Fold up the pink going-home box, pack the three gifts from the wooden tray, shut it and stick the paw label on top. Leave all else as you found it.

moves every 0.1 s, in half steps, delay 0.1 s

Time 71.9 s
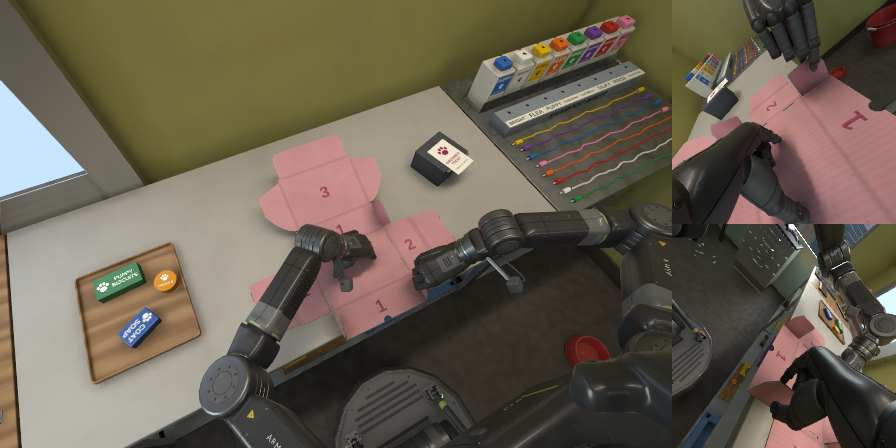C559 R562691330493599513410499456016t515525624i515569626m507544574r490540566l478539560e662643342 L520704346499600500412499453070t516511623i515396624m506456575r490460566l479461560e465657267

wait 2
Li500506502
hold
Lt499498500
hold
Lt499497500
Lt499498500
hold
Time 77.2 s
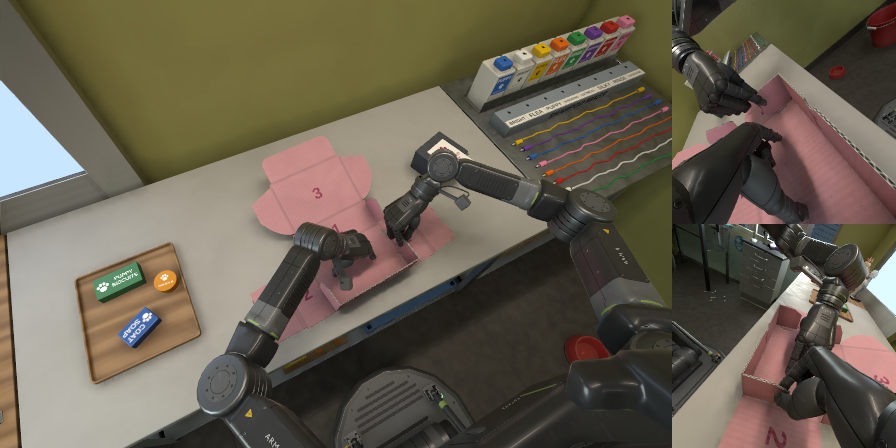C559 R549693357511596475410499456000t514538624i517549625m507545563r490542556l478541551e634646351 L519701345498600499412498452068t516508623i518394624m506456575r490460566l479461560e465656267

L483394487508502498500t499504500i497499499
L473424481518504491500i497500500
L471454481527506485500
L465476479533508483500
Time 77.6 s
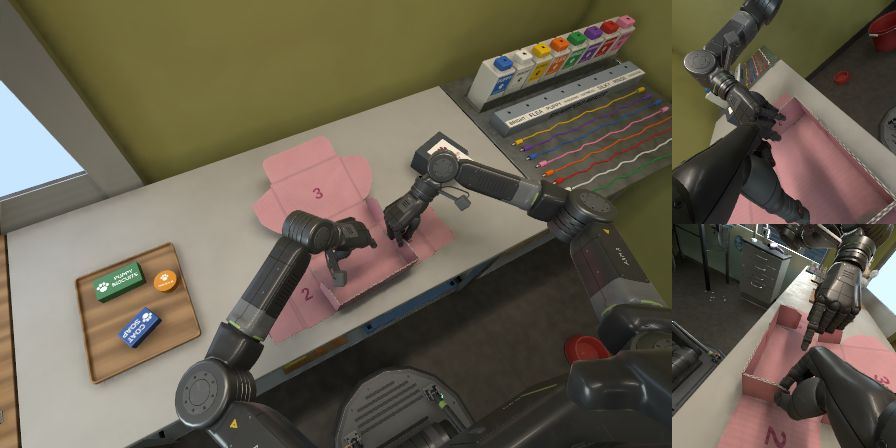C559 R549693357510596476410499456000t514538624i517549625m507545563r490542556l478542551e634646351 L516683343502600507411505454072t515511623i516393623m506456575r490460566l479461560e460648265

L463482477535508481500t500501500
L459484476535508481500i500501500
L459488476535508483500
L459488476535508483500
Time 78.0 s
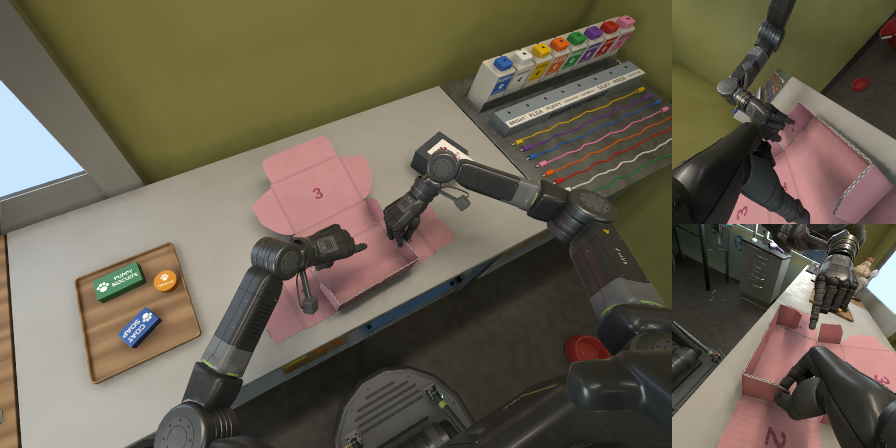C559 R549693357510596476410499456000t514538624i517549625m507545563r490542556l478542551e634646351 L509680340515594530411526463072t515513623i516395624m506456575r490460566l479461560e454654250

L461488477533506483500
L473492485524504489500
hold
Rt506532485i506471484r499501499
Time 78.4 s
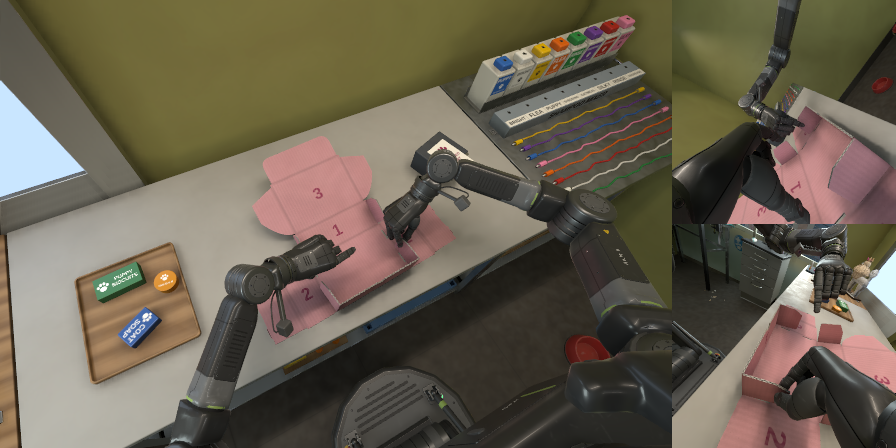C559 R549693357511596476410499456000t514538624i517549625m507545563r490542556l478542551e634646351 L503678337525585547413541473072t515513623i516395623m506456575r490460566l479461560e452659237

hold
L502498500
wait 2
L504496498
L504496498500500498500
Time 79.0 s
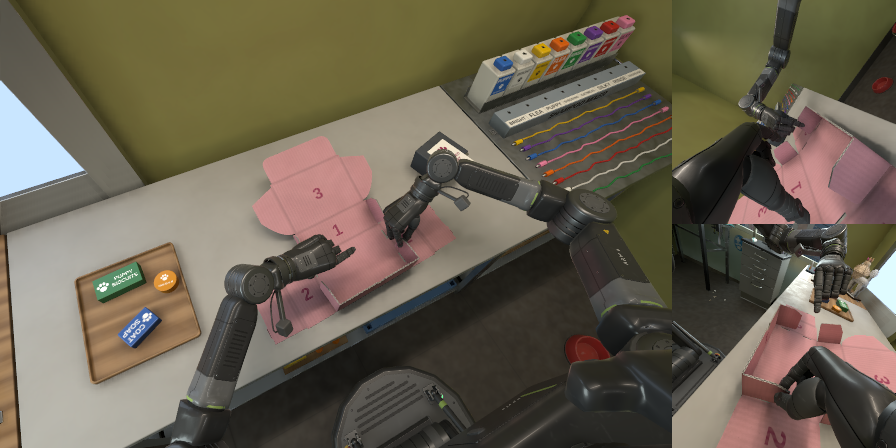C559 R549693357511596476410499456000t514539624i517549625m507545563r490543556l478542551e634646351 L503678337524585547413540473072t515513623i516395623m506456575r490460566l479461560e452660237

hold
Rt507532484 L500500498500500500500
hold
hold
hold
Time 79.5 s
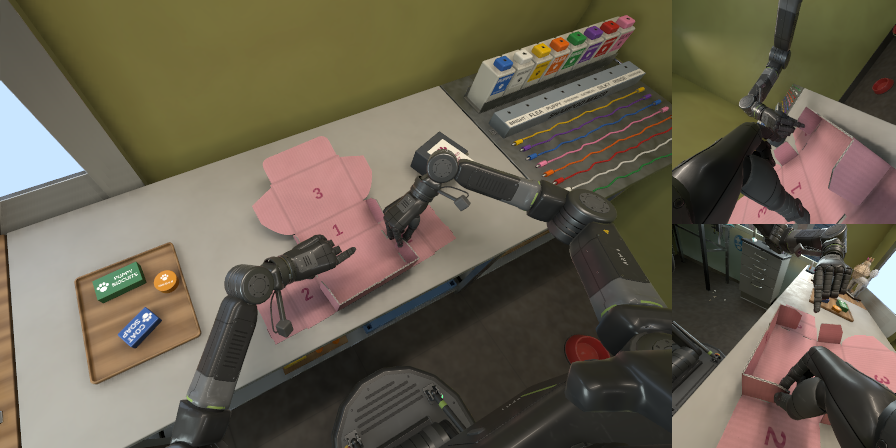C559 R549693357511596476410499456000t514539624i517550625m507545563r490543556l478542551e634646351 L503678337525585547413541473072t515513623i516395623m506456575r490460566l479461560e452660237

Lt501499500i500499500
L502498500t520488503i501492497m500500508r500500502
Lt549458496i504483492m498486535r500501517l500501507
Lt558429477i508471481m497441550r496472548l496490532
Lt533412458i509473480m498398521r493420544l486453543
Lt495424456m500411494r493402513l479425521
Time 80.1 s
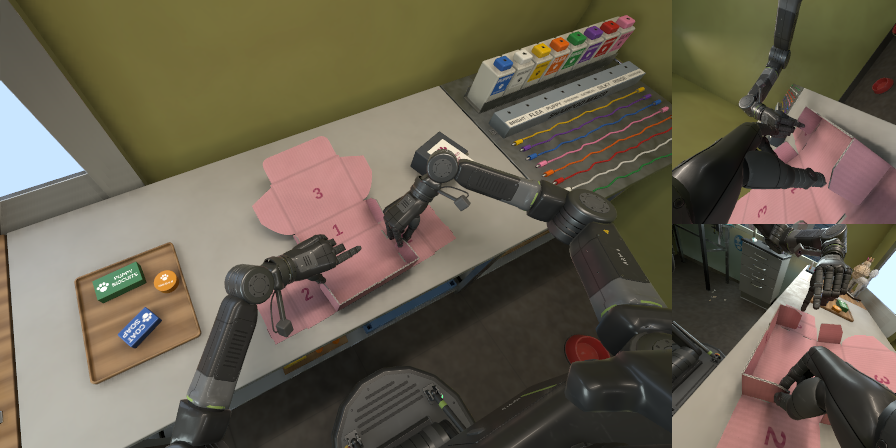C559 R549693357511596476410499456000t514539624i517550625m507545563r490543556l478542551e634646351 L503678337525585547413541473051t565475619i520376615m504440613r490459590l480461572e452660237

Lt479454473r497429486l484434496
Lt482481489i501498498m501489491l494461481
Lt491494498i501499498m501493493r500491492l501487490
Lt494497500m500506505r502509508l501494495
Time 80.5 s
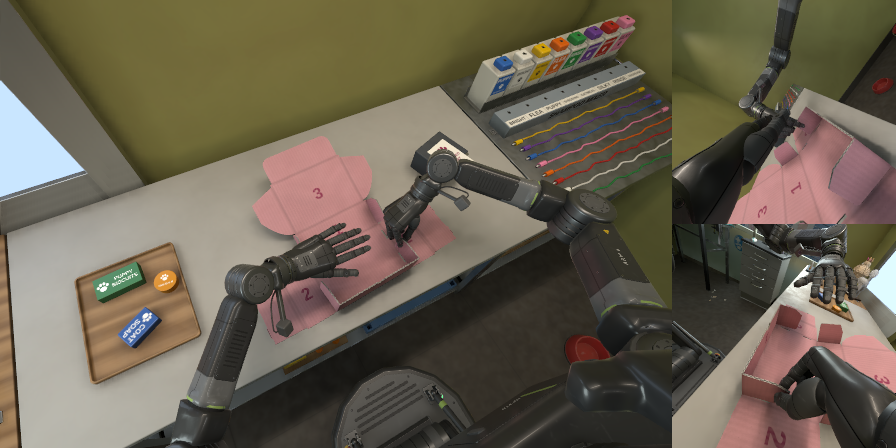C559 R549693357511596476410499456000t514539624i517550625m507545563r490543556l478542551e634646351 L503678337525585547413541473029t561399576i526359600m504352608r483362604l459384591e452660237

Lm500511510r503511509
Lm499511510r502511509
Lm499512509r500512507
Lm498513508r497512507
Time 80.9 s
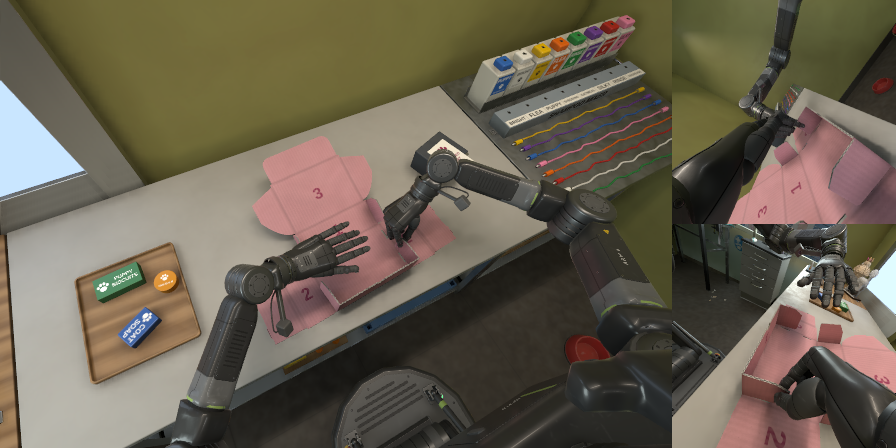C559 R549693357511596476410499456000t514539624i517550625m507545563r490543556l478542551e634646351 L503678337525585547413541473021t556397576i526361602m504360615r485371611l460378586e452660237

Rt508532484i506472485 Lm498513507r497513506
Lm499513506r498513505
Lm500514506r500513505
Lm500514505r501513504
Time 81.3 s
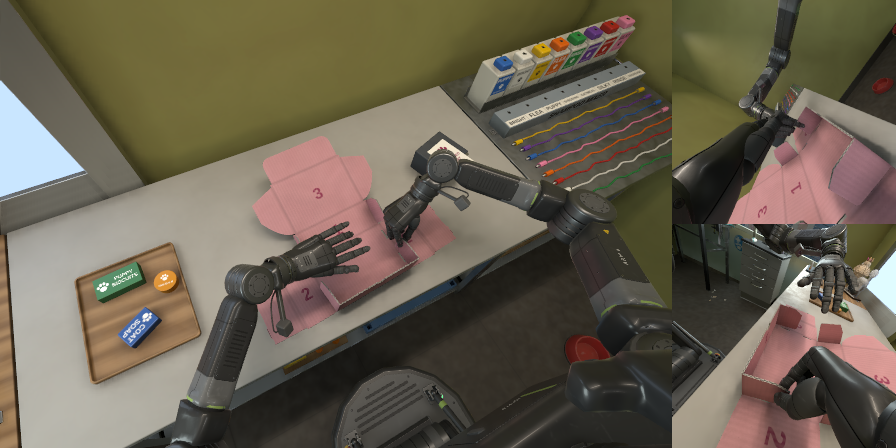C559 R549693357511596476410499456000t515539624i517550625m507545563r490543556l478542551e634646351 L503678337525585547413541473013t555397576i526361602m502376624r482387619l460378586e452660237

Lm500514504r501513503
Lm500514503r501513502
Lm500514502r502513502
Lm501514502r502513501
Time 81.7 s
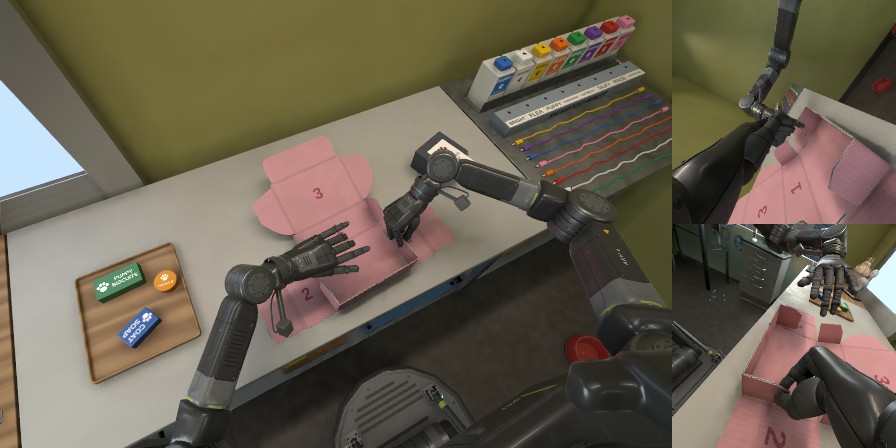C559 R549693357511596476410499456000t515539624i517550625m507545563r490543556l478542551e634646351 L503678337525585547413541473004t555397576i526361602m502394630r484404624l460378586e452660237

Lm501514501r502513500
L500522496500496500500m501514500r501513499e500502492
L498558492500492500500m500514499r501513499e503516478
L494592488500488500500m500514498r501512498e509530468
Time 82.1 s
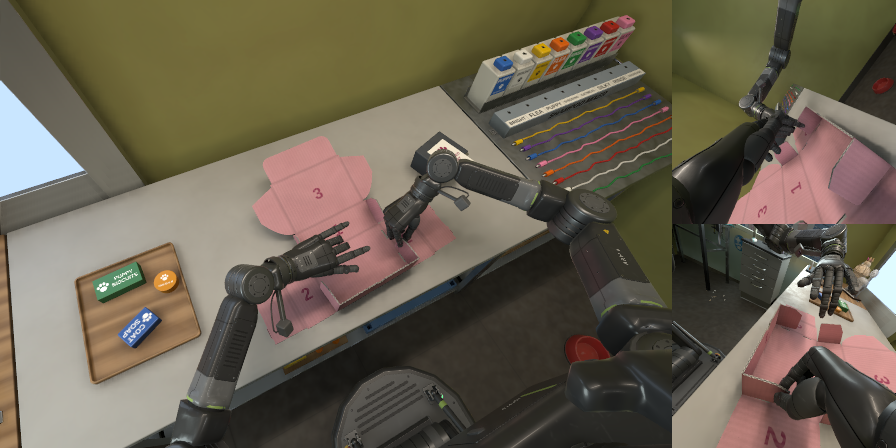C559 R549693357511596476410499456000t515539624i517550625m507545563r490543556l478542551e634646351 L503680337524585547413541472000t555397576i526361602m503415632r486423624l460378586e452661235

L494600488500486500500m500514498r501511498e513536467
L494582490m501513497r501510498
L498552494500494500500m501511497
L500526498m501508497
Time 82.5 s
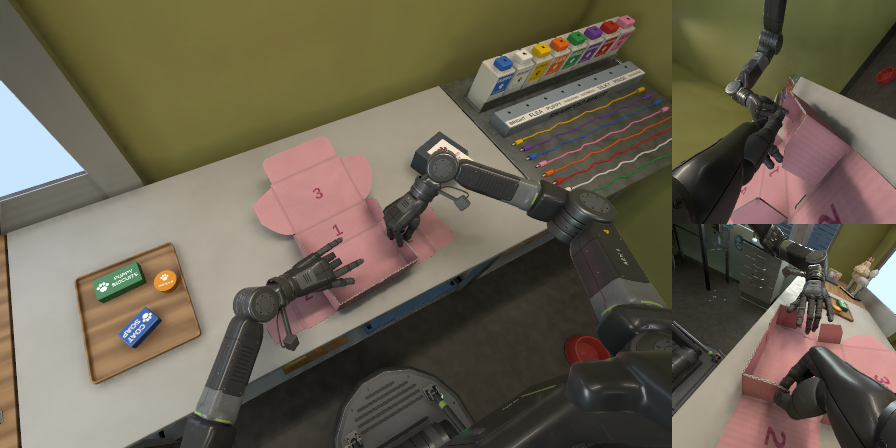C559 R549693357511596476410499456000t515539624i517550625m507545563r490543556l478542551e634646351 L501697335521585549416541465000t555397576i526361602m503431629r487435622l460378586e454666231

L502518500m500505497
L504516498
L504514498
hold
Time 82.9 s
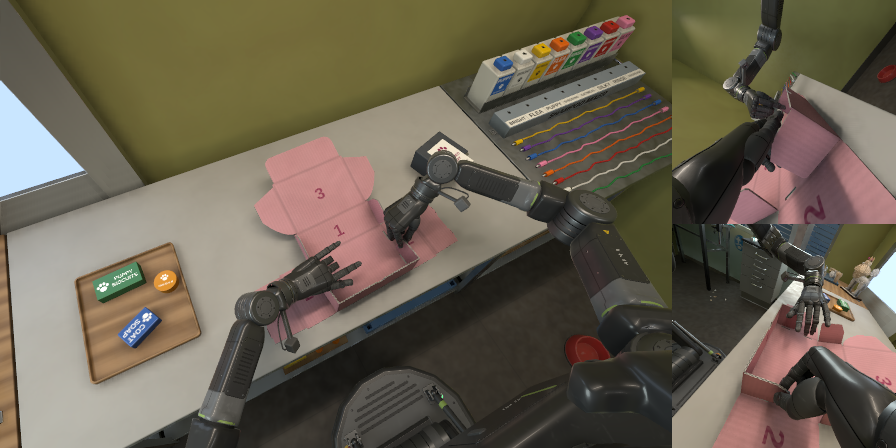C559 R549694357511596476410499456000t515538624i517550625m507545563r490543556l478542551e634646351 L501700336521585549416541464000t552395575i526361602m504439625r487438621l460378586e455667230

hold
hold
Rt506524490i504480491
Rt502507498i501494498
Rt500499500i500501500
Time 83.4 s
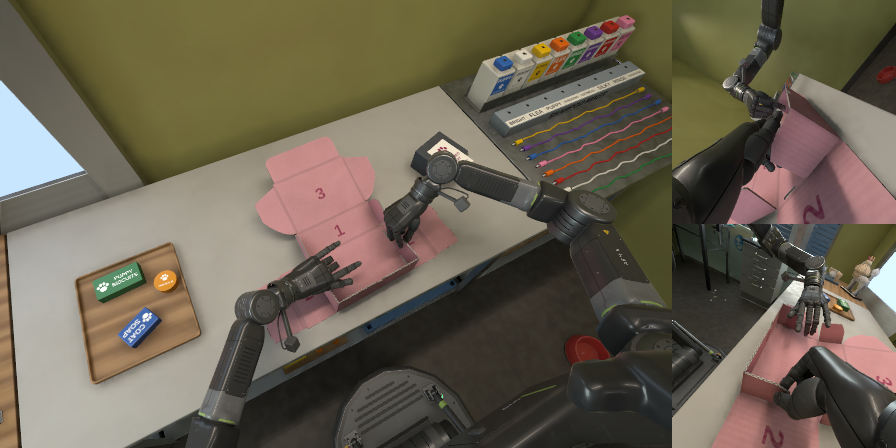C559 R549694357511596476410499456000t515538624i517550625m507545563r490543556l478542551e634647351 L501700336521585548416541464000t552395575i526361602m504439625r487438621l460378586e455667231

Rt500499500i500501500
Rt500499499i499502500
Rt500499499i499503500
Rt501496499i499511501m500499502r500499502l500499501
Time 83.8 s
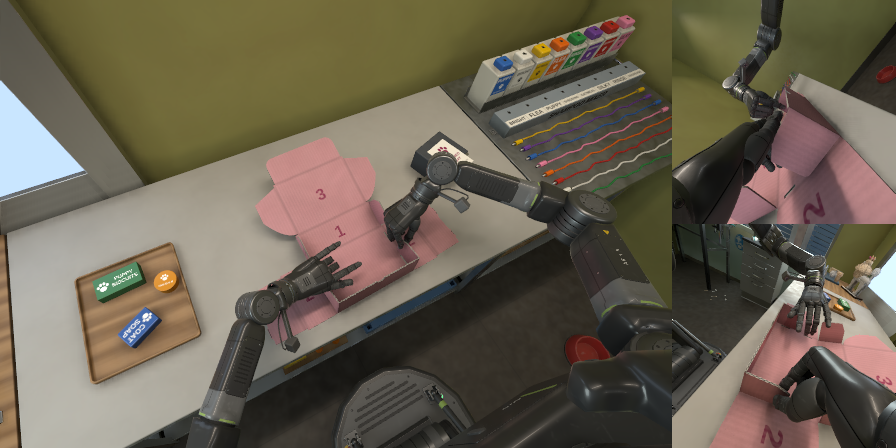C559 R549694357511596476410499456000t514534625i517550625m507545563r490543556l478542551e634647350 L501701336521585548416541464000t552395575i526361602m504439625r487438621l460378586e455667231

Rt501490500i498518500m500499506r500499504l500499504
Rt501487500i499519499m500498507r500498507l500499503
Rt500493500i499512499m500500505l501499505
Rt500499500i500504500m500501504r500500502
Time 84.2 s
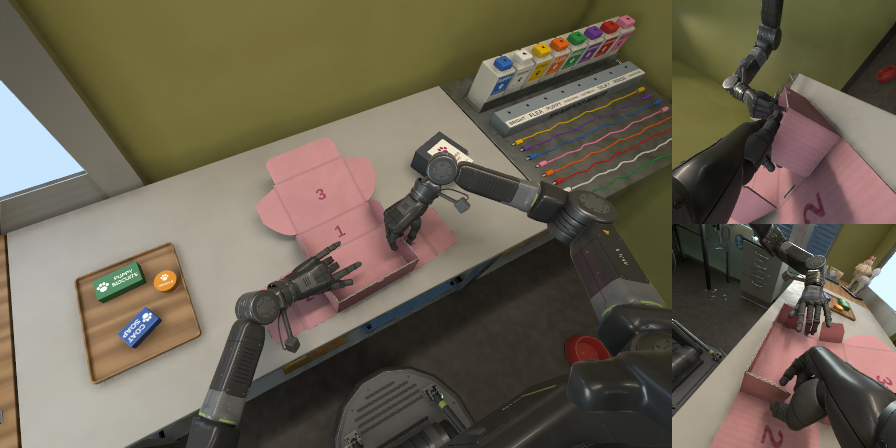C559 R549695357511596476410499456017t515524624i515568625m507543569r490541561l478540554e634647350 L501701336521585548416541464000t552395575i526361602m504439625r487438621l460378586e455668231

Rm500500502r500500502l500500503
R502490498m500500502r500500502l500500502
R502462500m499500502r500499503
R498434504r500500502l501500501
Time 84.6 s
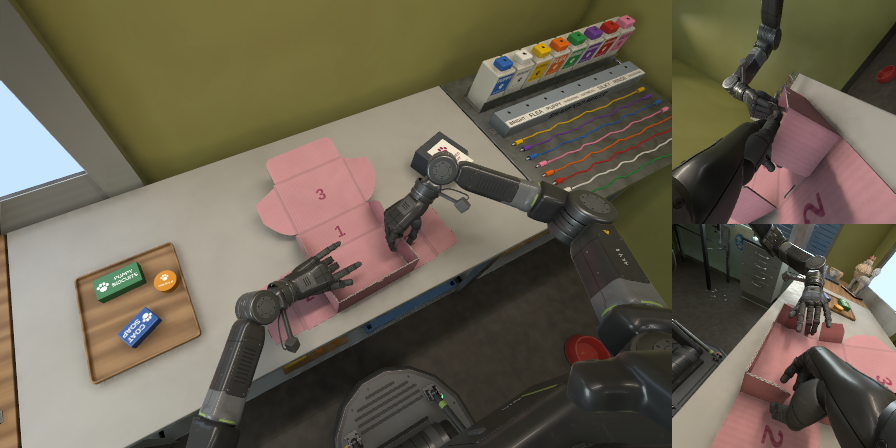C559 R550694357511596476410499456017t515524624i515569625m507544572r490541564l478540558e635647350 L501701336521585548416541464000t552395575i526361602m504439625r487438621l460378586e455668231

R489422518506498502500l501500501
R477432537510494506500m500500501r500500501e472462511
R464448561516492509500l500499501
R455466580523492513500
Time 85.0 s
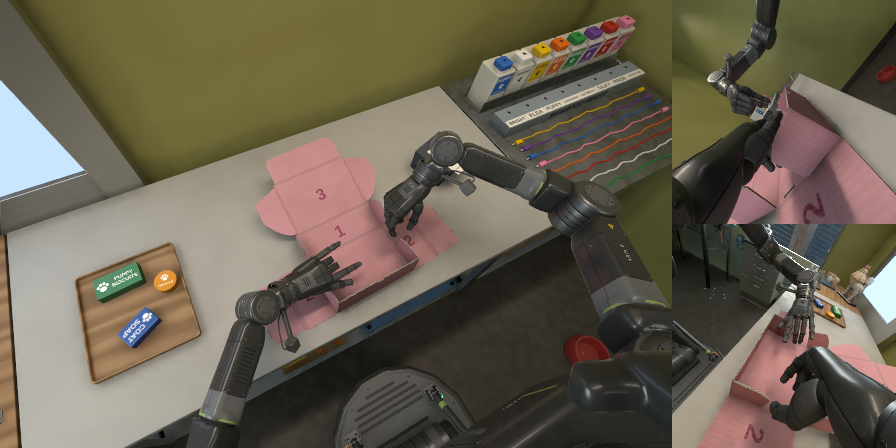C559 R547680362509598481411499454017t515524624i516569625m506544574r490540566l479540559e632641352 L501701336521585548416541464000t552395575i526361602m504439625r487438621l460378586e455668231

R449476586525490513500
R453484582525490513500
R464512561518492509500
R479540537512496506500
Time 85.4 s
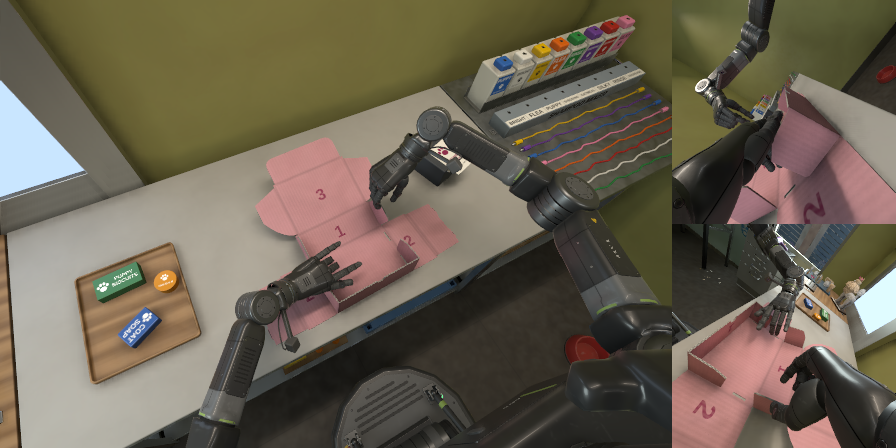C559 R536677380501600497415499447017t515524624i516569625m506544574r490540566l478539560e617636353 L501701336521585548416541464000t552395575i526361602m504439625r487438621l460378586e455668231

R491556514
R498550504e496518496
R502532500
hold
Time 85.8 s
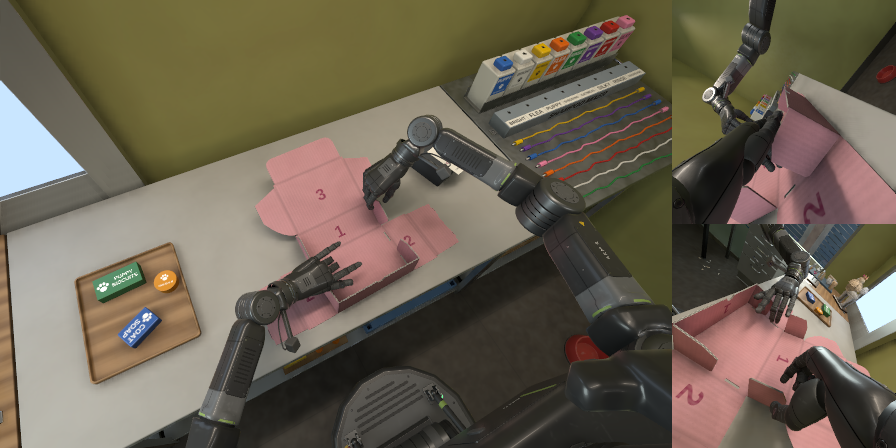C559 R535686382500600499415500447017t515524624i516569625m506544574r490540566l478539560e614640352 L501701335521585548416541464000t552395575i526361602m504439625r487438621l460378586e455668231

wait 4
R502498498
R504498498
hold
hold
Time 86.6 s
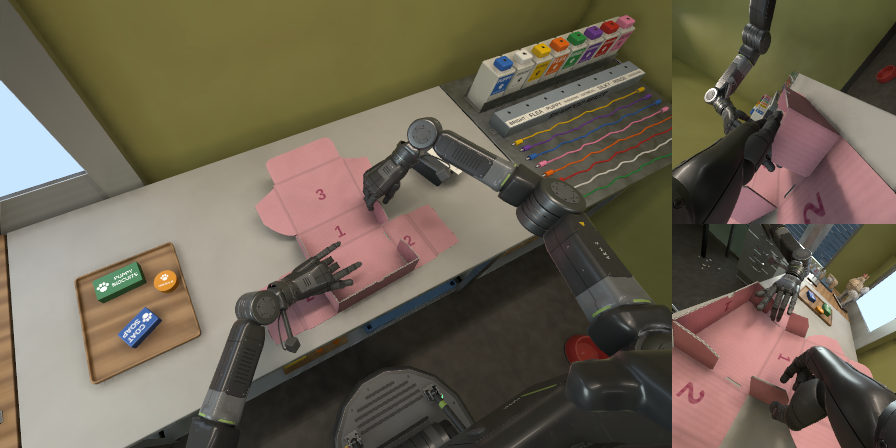C559 R535687383500600500415500447017t515524624i516569625m506544574r490540566l478539560e615640352 L501701335521585548416541464000t552395575i527361602m504439625r487438621l460378586e455668230

hold
Rt500503500i500498500
Rt500504500i500496500
Rt500504500
Rt500504500i500496500
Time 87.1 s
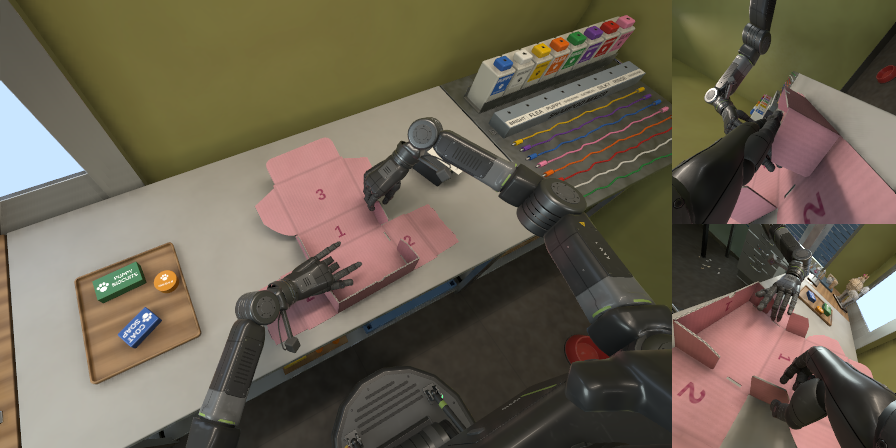C559 R535687383500600500415500447013t515527624i516567625m506544574r490540566l478539560e615640352 L501701335521585548416541464000t552395575i527360602m504439625r487438621l460378586e455668231

Rt500504500i500496500
Ri500496500
Rt500504500i500496500
Rt500504500i500496500
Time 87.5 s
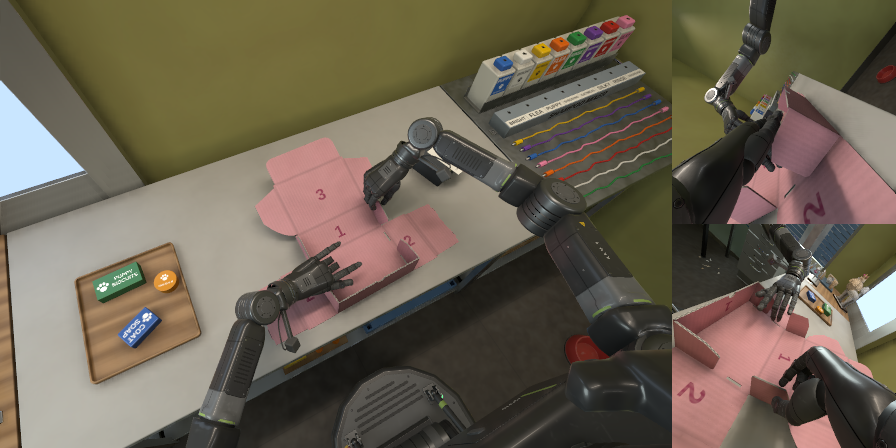C559 R535687383500600500415500447007t516532624i516562625m506544574r490540566l478539560e615640352 L501701335521585548416541464000t552395575i527360602m504439625r487438621l460378586e455668230

Ri500495500
Rt499504500i500495500
Rt499504500i500495500
Rt500504500i501495500
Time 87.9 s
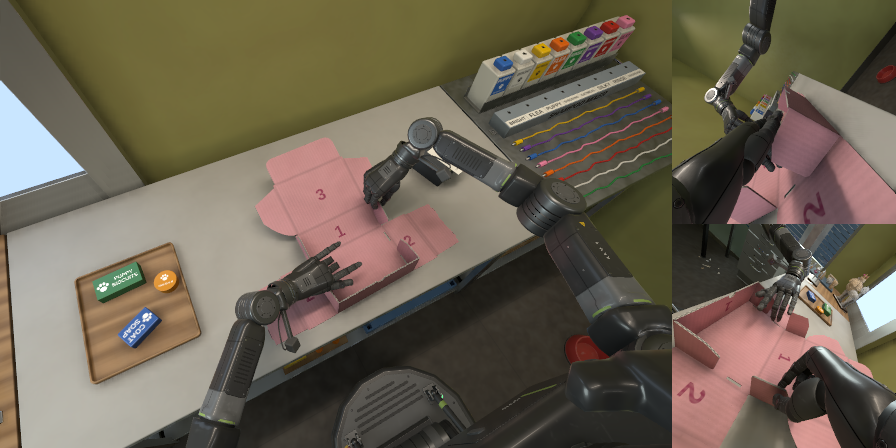C559 R535687383500600500415500447000t515537624i516556626m506544574r490540566l478539560e615640352 L501701335521585548416541464000t552395575i527360602m504439625r487438621l460378586e455668230

Rt500504500i501495500
Rt500504500
Rt501507498i501492497r500500499 Li500498497
Rt502518492i503481491m500500497r500500497l501501498
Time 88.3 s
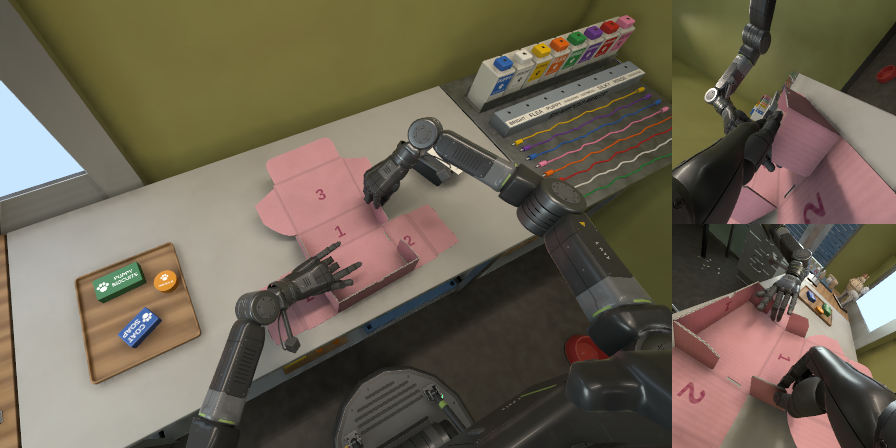C559 R535687383500600500415500447000t515539625i517554626m506544574r490540566l478539560e615640352 L501701335521585548416541464000t552395575i527360602m504439625r487438621l460378586e455668230

Rt504528486i506472484
Rt503529485i505471484m500500497r500500497l501501497
R504496496504500502500m500500497r500500497
R515496483514502509500m500500497l500500498
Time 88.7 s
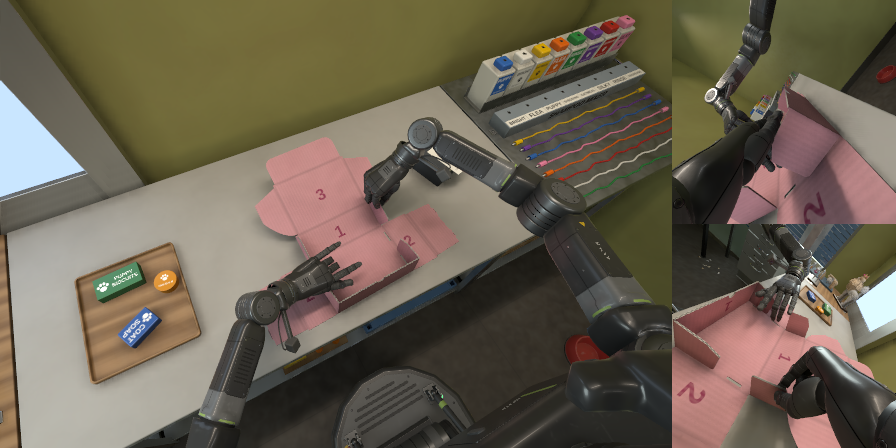C559 R535687383500600500415500447000t515541624i517552625m506544571r490540563l479540557e615640352 L501701335521585548416541464000t552395575i526361602m504439625r487438621l460378586e455668230

R527494469527504515500t504528486m500500497r500500497l500500498
R531496463533504519500i506471484m500500497l500500498
R525498465533502521500m500500497r500501497l500501498
R517500469533500521500
